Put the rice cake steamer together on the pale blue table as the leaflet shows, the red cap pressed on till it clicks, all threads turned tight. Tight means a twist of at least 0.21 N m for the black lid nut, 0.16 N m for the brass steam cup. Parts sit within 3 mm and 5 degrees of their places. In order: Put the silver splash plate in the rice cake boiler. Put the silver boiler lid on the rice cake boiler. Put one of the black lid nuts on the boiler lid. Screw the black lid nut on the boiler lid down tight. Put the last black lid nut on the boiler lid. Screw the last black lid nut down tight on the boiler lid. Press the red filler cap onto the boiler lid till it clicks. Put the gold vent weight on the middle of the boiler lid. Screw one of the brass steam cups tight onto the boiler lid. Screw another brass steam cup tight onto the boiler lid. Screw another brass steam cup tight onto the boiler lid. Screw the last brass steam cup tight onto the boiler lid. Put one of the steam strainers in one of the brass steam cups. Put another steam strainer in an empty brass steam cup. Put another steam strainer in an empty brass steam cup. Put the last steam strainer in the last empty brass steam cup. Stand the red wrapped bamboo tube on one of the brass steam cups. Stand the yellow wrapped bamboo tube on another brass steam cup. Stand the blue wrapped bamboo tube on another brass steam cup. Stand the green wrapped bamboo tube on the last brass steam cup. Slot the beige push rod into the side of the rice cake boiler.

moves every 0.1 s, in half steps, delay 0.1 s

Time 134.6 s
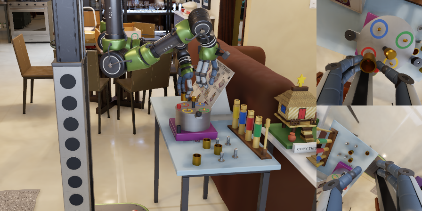C520 R546594574500600500437500423034t500473645i512525647m488525646e461578581 L533639671498600504541505409027t500522644i512478646m488478646e441578691

hold
L498502502
hold
hold
hold
hold
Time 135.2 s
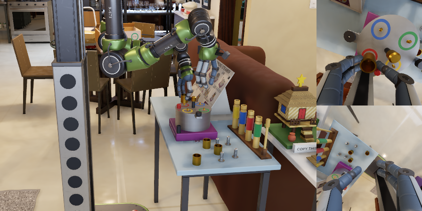C520 R546594574500600500437500423034t500473645i512525647m488525646e461578581 L533640672498600504540504409027t500522644i512478646m488478646e441578691

hold
L498498500502500500500
L498500500
L500502500
L498506500502500500500
L498508500
L498508500
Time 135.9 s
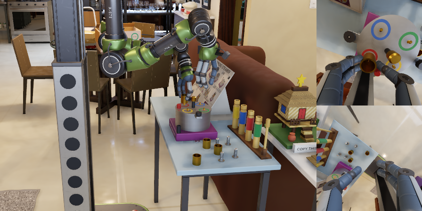C520 R546594574500600500437500423034t500473645i512525647m488525646e461578581 L533641671498600505540506409027t500522644i512478646m488478646e441578691

L498508500
L498508500
L498510500
hold
hold
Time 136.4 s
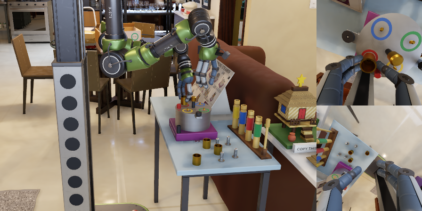C520 R546594574500600500437500423034t500473645i512525647m488525646e461578581 L533643671498600506540506409027t500522644i512478646m488478646e441578691

L498498500
hold
hold
hold
hold
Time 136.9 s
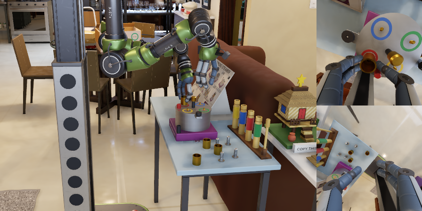C520 R546594574500600500437500423034t500473645i512525647m488525646e461578581 L533643671498600506540506409027t500522644i512478646m488478646e441578691

hold
L498500502500546500500
L498500502500592500500t500487496
L498500502500630500500
L496498501500634502500
L498496500500600502500
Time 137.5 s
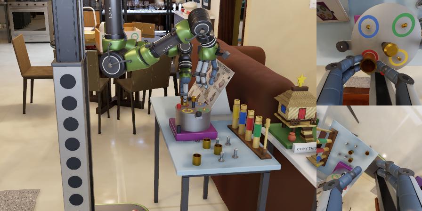C520 R546594574500600500437500423034t500473645i512525647m488525646e461578581 L533643671502600507482507402027t500522644i512478646m488478646e449578691

L498494500
hold
hold
L500494500500502500500
hold
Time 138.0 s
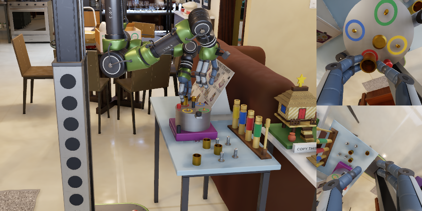C520 R546594574500600500437500423034t500473645i512525647m488525646e461578581 L532643671502600506459506409027t500522645i512478646m488478646e452578690

hold
hold
L498498500
hold
hold
hold
L498498500
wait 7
L498496500t500489497i500509497m500510497
L500494500t500496499i500504499m500504499
Lt500501500i500499500m500499500
L500494502500496500500t500502500i500498500m500498500
L501494508498476502500t500503500i500497500m500497500
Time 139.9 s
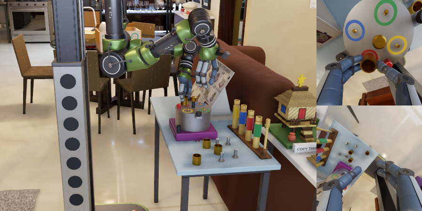C520 R546594574500600500437500423034t500473645i512525647m488525646e461578581 L533642671502600505459506409031t500525645i512476646m488476647e453578690

L498496516496458501500t500503500i500496500m500496500
L483498530496460501500t500507500i500494500m500494500
L470498542t500506500i500495500m500495500
L471500558t500504500
L488500567i500498500m500498500
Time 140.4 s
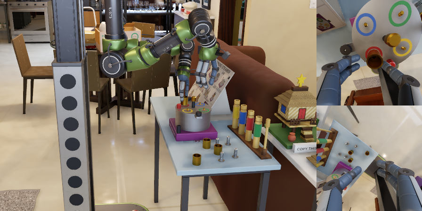C520 R546594574500600500437500423034t500473645i512525647m488525646e461578581 L530642677500600503479503402050t500537646i512470647m488470647e447578690

L521500562
L552500546t500493499
L571500513t500491499
L582498480t500490499
L561500446
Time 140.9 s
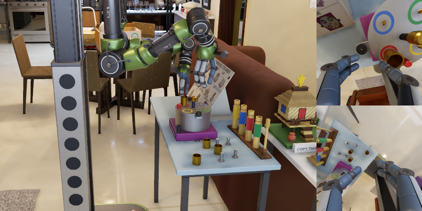C520 R545594575500600499437500422034t500473645i512525647m488525646e461578581 L536641685501600503477503403039t500526644i512469647m488469647e455578691

L516504430t500504502
L471502437t500507502
L439500459t500508502
L428498493t500506501
L430500524t500503500
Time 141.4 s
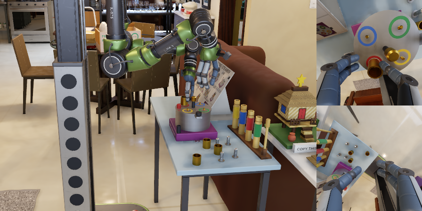C520 R547595573500600500437500423034t500473645i512525647m488525646e461578581 L536642674501600504479504402047t500534646i512469647m488469647e454578690

L458502550t500499500
L491502563t500497500
L528502559
L554500542t500494499
L572498509t500493499
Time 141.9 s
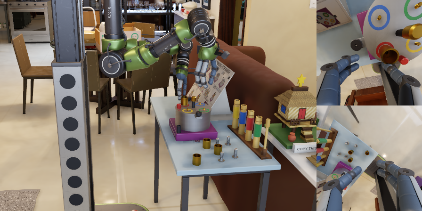C520 R545594574500600500437500422034t500473645i512525647m488525646e461578581 L530642685499600503477503403048t500534646i512469647m488469647e450578690

L577498475
L545502444
L508502430t500506501
L469502439t500508501
L441500459t500509501
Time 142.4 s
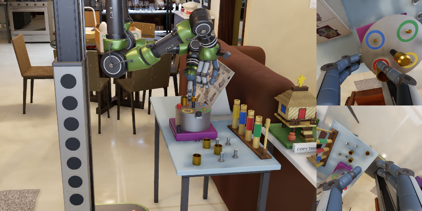C520 R547595574500600499437499423034t500473645i512525647m488525646e461578581 L540642678500600504479504402041t500527645i512469647m488469647e458578691

L428500491t500508501
L430502522
L456502550
L489502563t500497500
L526500556t500496500
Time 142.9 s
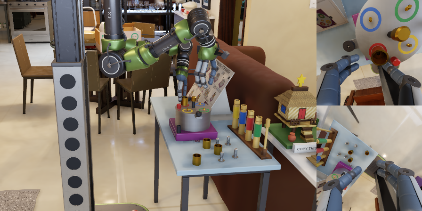C520 R545594574500600500437500423034t500473645i512525647m488525646e461578581 L529642679501600503479504402052t500538646i512469647m488469647e447578690

L553500540t500494500
L572498509t500492500
L577498475t500495500
L549502443
L511502429t500506501
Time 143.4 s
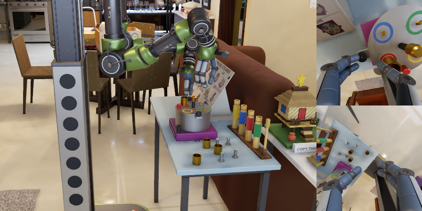C520 R546594574500600499437499423034t500473645i512525647m488525646e461578581 L540642683501600503478503402038t500525645i512469647m488469647e457578691

L469502435t500508501
L443500449t500509501
L446498470
Lt500503500
Lt500499500
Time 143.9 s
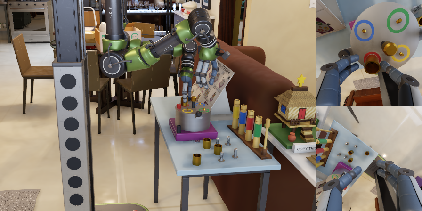C520 R545594573500600500437500423034t500473645i512525647m488525646e461578581 L533642673501600504479504402048t500535646i512469647m488469647e450578690

Lt500498500
hold
hold
hold
L494498499
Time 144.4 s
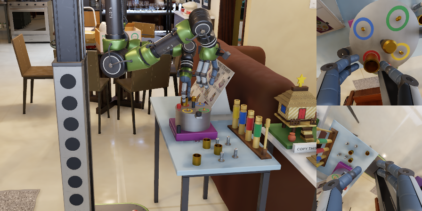C520 R546594574500600500437500423034t500473645i512525647m488525646e461578581 L533643673500600504479504402046t500533646i512469647m488469647e451578690

L494498499
hold
L498500500
hold
hold
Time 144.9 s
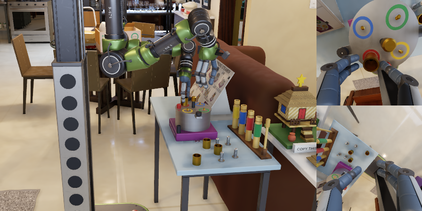C520 R546594574500600500437500423034t500473645i512525647m488525646e461578581 L533643673500600504479504402046t500533646i512469647m488469647e450578690

hold
hold
L479498517
L466498537
L469500558
L488500567t500498499
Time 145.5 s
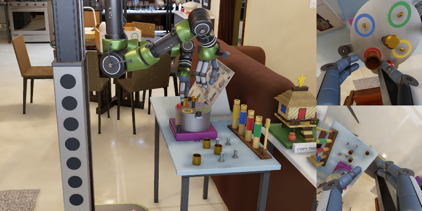C520 R546594574500600500437500423034t500473645i512525647m488525646e461578581 L531642675501600504479504402047t500534646i512469647m488469647e448578690

L523500560t500496499
L552500544t500494499
L571498511t500494499
L576498477t500496500
L549500445
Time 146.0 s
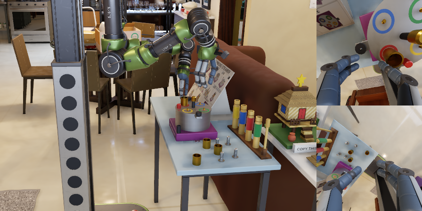C520 R545594574500600499437500422034t500473645i512525647m488525646e461578581 L533642686501600503477503403041t500527644i512469647m488469647e452578691

L510502431t500507501
L471502437t500509502
L442500457t500511502
L438500481t500509502
L445502502t500505501
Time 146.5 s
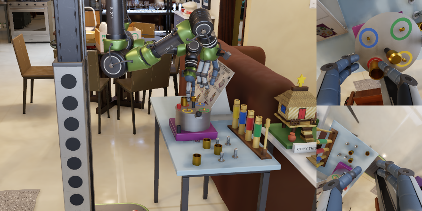C520 R547595573500600500437500423034t500473645i512525647m488525646e461578581 L538642675501600504479504402045t500532645i512469647m488469647e454578690

L465502515t500501500
L477502521t500498499
L482502524t500497499
L486500526t500497500
L492498529t500496500
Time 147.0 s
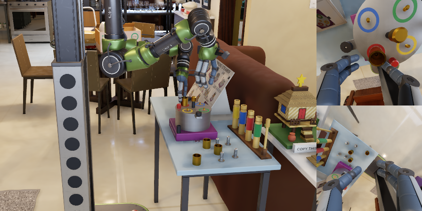C520 R546594574500600499437500423034t500473645i512525647m488525646e461578581 L529643677500600503479503402049t500535646i512469647m488469647e447578690

L497498532
L505498533t500495499
L513498532t500495499
L522498528
L529498522
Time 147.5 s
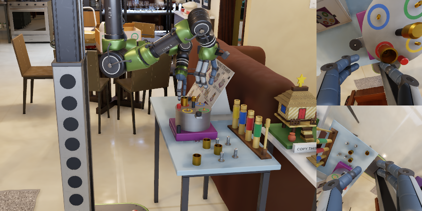C520 R546594574500600500437500423034t500473645i512525647m488525646e461578581 L529643684500600503478503402045t500532645i512469647m488469647e448578690

L534500513
L536500505
L537500495t500502501
L534500487t500504501
L530500478t500505501
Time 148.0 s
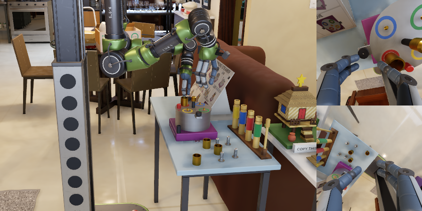C520 R546594574500600499437500423034t500473645i512525647m488525646e461578581 L535643686500600503478503402041t500527645i512469647m488469647e454578691

L522500471t500506501
L515500466t500507501
L505500464t500508501
L497500463t500508501
L489500464t500508501
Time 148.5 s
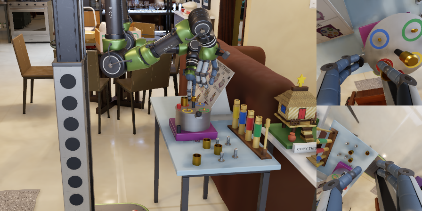C520 R546594574500600499437500423034t500473645i512525647m488525646e461578581 L541643681501600504479504402043t500530645i512469647m488469647e458578691

L481500467t500508501
L478500472
L473500478
L470500483t500500499
L468498485t500497499
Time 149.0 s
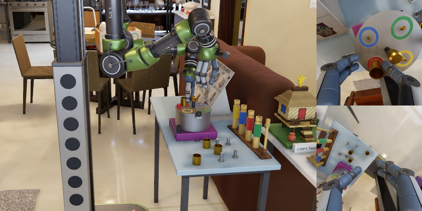C520 R546594574500600500437500423034t500473645i512525647m488525646e461578581 L538643675501600504479504402051t500537646i512469647m488469647e455578690

L470500487498496500500t500496500
L478500487500478500500t500496500
L486502488500454500500
L494502489500438500500
L496502489500434500500
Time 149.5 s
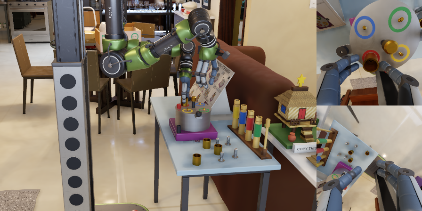C520 R546594574500600500437500423034t500473645i512525647m488525646e461578581 L533643672500600504489504401046t500533646i512469647m488469647e449578690

L497500493500452500500
hold
L498500500500490498500
L500500500
hold
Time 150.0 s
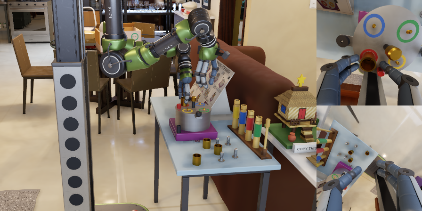C520 R546594574500600500437500423034t500473645i512525647m488525646e461578581 L532643671499600504520504402046t500533646i512469647m488469647e444578691

hold
Lt500495500i500505500m500505500
L498498500500502500500
Lt500495500i500505500m500505500
Lt500495500i500505500m500505500
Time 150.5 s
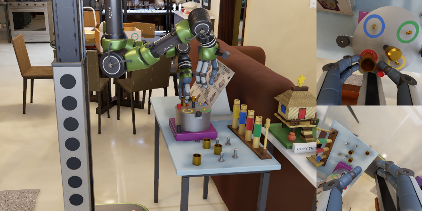C520 R546594574500600500437500423034t500473645i512525647m488525646e461578581 L533643671499600504520504402038t500529646i512473646m488473647e444578691

L498500500500500500500t500495500i500505500m500505500
L498500500500502500500t500495500i500501500m500505500
L498500500500524500500t500495500i500499500m500500499
L496500499500548500500t500499500i500501500m500502500
L498498500500566500500t500490496i500510497m500509497
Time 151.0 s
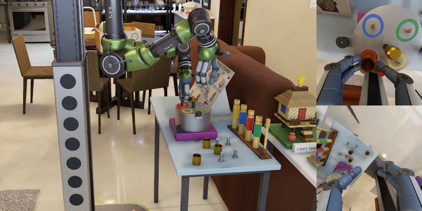C520 R546594574500600500437500423034t500473645i512525647m488525646e461578581 L532643671499600504509504400030t500523646i512474647m488476647e446578691

L498498500500574500500t500481492i500518495m500517495
L498498500500576500500t500475488i500523492m500522492
L498498500500578500500
L498498502500578500500
L498496500500574500500
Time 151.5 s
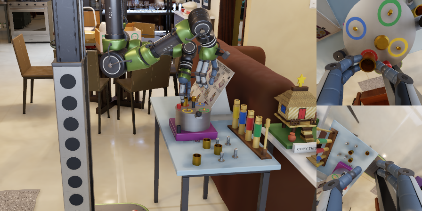C520 R546594574500600500437500423034t500473645i512525647m488525646e461578581 L532644671502600504462505408026t500520644i512476646m488478646e451578690

L500496500500554500500
hold
L498500500500498500500t500477490i500524491m500519493
hold
hold
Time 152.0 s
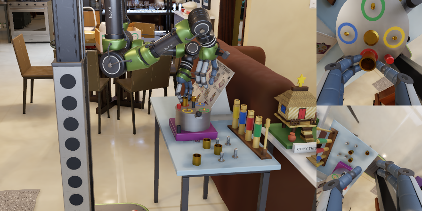C520 R546594574500600499437500423034t500473645i512525647m488525646e461578581 L531644672502600504441505419025t500520644i512476647m488480646e455578690

hold
hold
L503498496500514500500
L505496497498526500500
L505496495498526500500
hold
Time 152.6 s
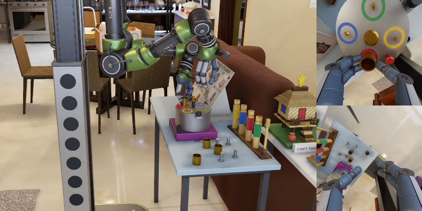C520 R546594574500600499437500423034t500473645i512525647m488525646e461578581 L531644672502600504436504423025t500520644i512476647m488480646e456578690

hold
hold
hold
L498498498500500500500
hold
hold
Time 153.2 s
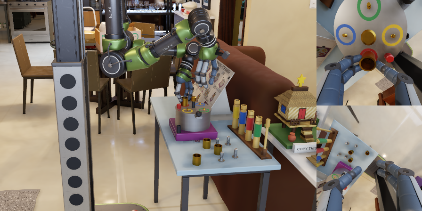C520 R546594574500600499437500423034t500473645i512525647m488525646e461578581 L531644672502600503434504425025t500520644i512475647m488480646e456578690

hold
L498498500500500500500
hold
hold
hold
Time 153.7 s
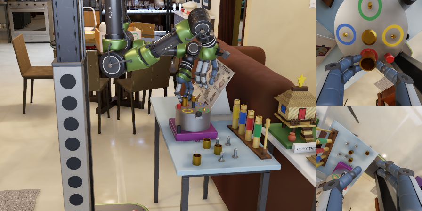C520 R546594574500600500437500423034t500473645i512525647m488525646e461578581 L531644672502600503435504424025t500520644i512475647m488480646e456578690

R510490503t500495500i500506500m500506500 L503498496500506498500t500484494i500518494m500512496
R521488507t500489500i500511500m500512500 L505496495500510498500t500495499i500505499m500504499
R538506520 Lt500501500i500499500m500499500
R546538533i500507500 Lt500502500i500498500m500498500
R550574548500500502500i500503500 Lt500503500i500497500m500497500
R548598560m500501500 L505496497500500498500t500504500i500496500m500496500
